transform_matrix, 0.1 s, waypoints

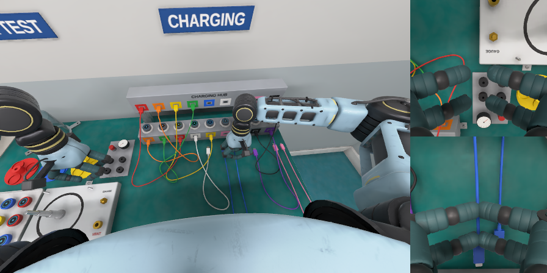R 336 -148 827, -25 0 -97, 0 100 0, 0, tips 19 -5 108, 19 5 109, -19 5 109, -19 -6 109. L 268 303 945, -20 0 -98, 0 100 0, 14, tips 19 15 109, 19 -15 109, -19 -15 109, -19 15 109. Base. Head -6 57. Camera 122 -6 1331, 53 -5 -84, -10 -100 0
right matrix: -0.969 0.002 -0.247 0.336 0.001 1.000 0.004 -0.148 0.247 0.003 -0.969 0.827; gripper: 0.000; thumb: 0.019 -0.005 0.108; index: 0.019 0.005 0.109; middle: -0.019 0.005 0.109; ring: -0.019 -0.006 0.109
left matrix: -0.980 0.000 -0.201 0.268 0.001 1.000 -0.003 0.303 0.201 -0.003 -0.980 0.945; gripper: 0.014; thumb: 0.019 0.015 0.109; index: 0.019 -0.015 0.109; middle: -0.019 -0.015 0.109; ring: -0.019 0.015 0.109
base: 0.000 0.000 0.000
head: -0.099 1.001

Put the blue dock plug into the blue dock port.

right matrix: -0.969 0.003 -0.247 0.354 0.002 1.000 0.005 -0.186 0.247 0.004 -0.969 0.826; thumb: 0.019 0.003 0.102; index: 0.019 -0.007 0.099; middle: -0.019 -0.007 0.099; ring: -0.019 0.006 0.099
left matrix: -0.980 0.002 -0.201 0.269 0.001 1.000 0.002 0.302 0.201 0.002 -0.980 0.945
